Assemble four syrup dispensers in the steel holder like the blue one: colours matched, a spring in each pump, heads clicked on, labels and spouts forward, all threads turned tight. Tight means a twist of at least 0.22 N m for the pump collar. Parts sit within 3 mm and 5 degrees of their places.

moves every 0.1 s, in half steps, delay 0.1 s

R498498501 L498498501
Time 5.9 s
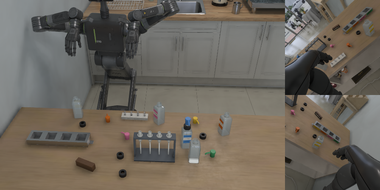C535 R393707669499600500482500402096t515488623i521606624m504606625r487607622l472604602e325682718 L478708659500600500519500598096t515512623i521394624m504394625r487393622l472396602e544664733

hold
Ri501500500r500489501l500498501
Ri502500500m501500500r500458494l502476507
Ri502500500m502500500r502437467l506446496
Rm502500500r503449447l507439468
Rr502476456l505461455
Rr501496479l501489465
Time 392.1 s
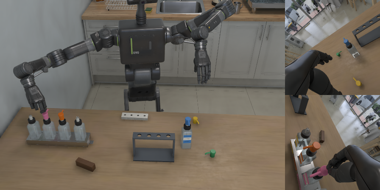C535 R367731548500600500560500420000t515546623i523552625m506550625r490543556l478542551e370703636 L571708586500600500494500600096t515512623i521394624m504394625r487393622l472396602e619646671

hold
hold
R503486501t502513495i499495498m500495497r500500501
R503476503t501496499i501507500m500508500r500498503l501499503
R503476501t501477501i502518501m500523501r500499505l501498507
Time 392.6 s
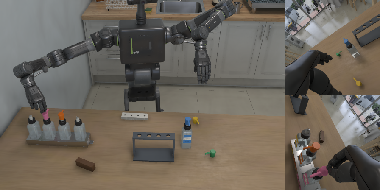C535 R367730548500600500560500420000t515545623i524552625m506551625r490543556l478542551e370703636 L571708585500600500494500600096t515512623i521394624m504394625r487393622l472396602e619646671

R501482502t500470501i501524501r500499505l500498505
Ri500520501m500519501r500499504
Rt499488500i499510500r500500502l500500502
Ri499503499m500504500r500500502
Rr500500502
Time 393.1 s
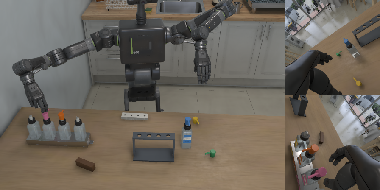C535 R367727548500600500560500420045t515517624i524577626m506576626r490541563l478539557e370702636 L571708585500600500494500600096t515512623i521394624m504394625r487393622l472396602e619646671

R503496501r500500502l501500501 B500501501
Rr500500502 B502508510
B505522527
Rr500499501l500499501 B508537544
B510547555
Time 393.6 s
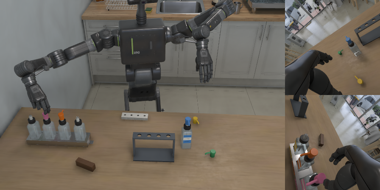C535 R378728540501600500564499423046t515516624i524577625m506577626r490541566l479540559e383702625 L580707589501600500488500599096t515512623i521394624m504394625r487393622l472396602e629647679

B511551560
B511549559
B509540549
B506527533
B502512514
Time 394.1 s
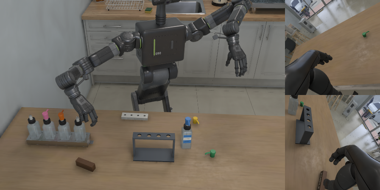C535 R436727518499600500577501437046t515516624i524577625m506577626r490540566l479539560e415702604 L625709604499600500470500595096t515512623i521394624m504394625r487393622l472396602e648646699

hold
hold
hold
hold
hold
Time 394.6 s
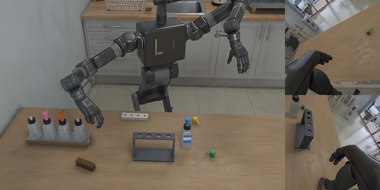C535 R439728516501600500579500438046t515516624i524577625m506577626r490540566l479539560e420702602 L625707607500600500467500595096t515512623i521394624m504394625r487393622l472396602e651646702

hold
hold
hold
hold
hold
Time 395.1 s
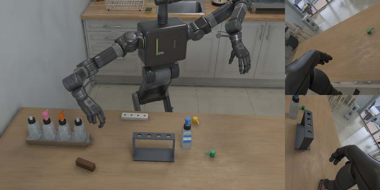C535 R441727516500600500579500439046t515516624i524577625m506577626r490540566l479539560e420702602 L627708607500600500467500594096t515512623i521394624m504394625r487393622l472396602e651646702

hold
Re492486507
Re488476509
Re488474509
Re490476508
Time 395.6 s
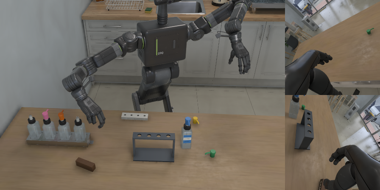C535 R441727516500600500579500439046t515516624i524577625m506577626r490540566l479539560e419699603 L627708607500600500467500595096t515512623i521394624m504394625r487393622l472396602e651646702

Re492480507
Re493478505
Re494476502
Re494474502
hold
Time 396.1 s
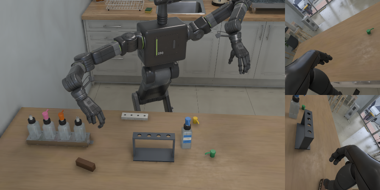C535 R440727516500600500579500439046t515516624i524577625m506577626r490540566l479539560e417693604 L627708607500600500467500595096t515512623i521394624m504394625r487393622l472396602e651646702

Re497482503 Le500502500
Re497476503 Le501502502
hold
Re501488502
hold
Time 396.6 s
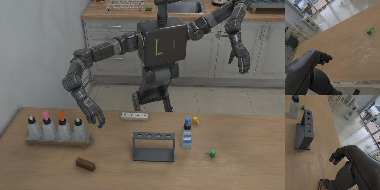C535 R440727516500600500579500439046t515516624i524577625m506577626r490540566l479539560e416688605 L627708607500600500467500595096t515512623i521394624m504394625r487393622l472396602e651646702

R503498501
hold
hold
R508476505500494500500
R519458512500486500500
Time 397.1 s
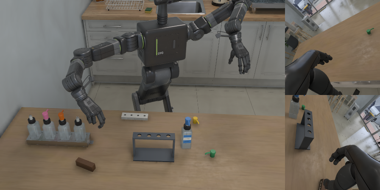C535 R440727516500600500579500439046t515516624i524577625m506577626r490540566l479539560e416687605 L627708607500600500467500595096t515512623i521394624m504394625r487393622l472396602e651646702

R539458520500474500500
R555476529500462500500
R573498537500448500500
R584522544500438500500
R599534549500428500500e525508476
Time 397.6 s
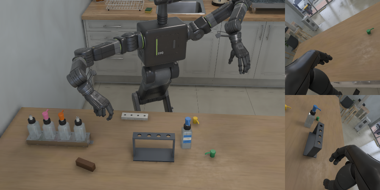C535 R452721522500600500593500463046t515516624i524577625m506577626r490540566l479539560e418686603 L627708607500600500467500595096t515512623i521394624m504394625r487393622l472396602e651646702

R605538554502424499500e533504473
R610538558502420499500
R608538557500420500500
R608538557500422500500
R610538556502422499500
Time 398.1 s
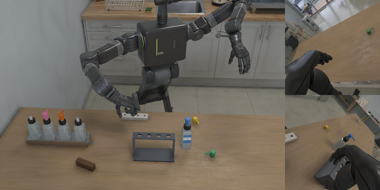C535 R479731536500600500595500533046t515516624i524577625m506577626r490540566l479539560e428689595 L627708607500600500467500595096t515512623i521394624m504394625r487393622l472396602e651646702

R610538556502420499500e579510454
R608538557500420500500
R608538557499420498500
R608540558502420499500
R607538555500422500500e611514472
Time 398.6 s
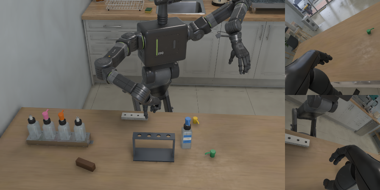C535 R509742551500600500547500588046t515516624i524577625m506577626r490540566l479539560e449693583 L627708607500600500467500595096t515512623i521394624m504394625r487393622l472396602e651646702

R608538557500420500500e622510479
R608538557500420500500e628512490
R608540558500420500500e636506500
R608540557499420498500e638500511
R608538557499420498500e641504525
